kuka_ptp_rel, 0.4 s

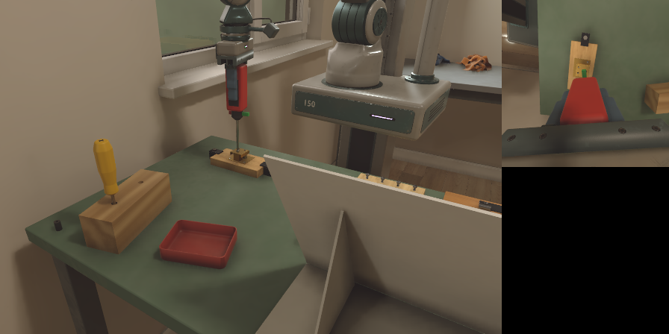R joints 8 16 -21 134 11 31 34, 368 -159 203, 0 0 -100, 95 30 0, 42. Torso joints 600. Base. Camera 1023 386 426, -71 -55 -45, -61 79 -1

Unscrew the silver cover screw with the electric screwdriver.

GRIP(31.9)
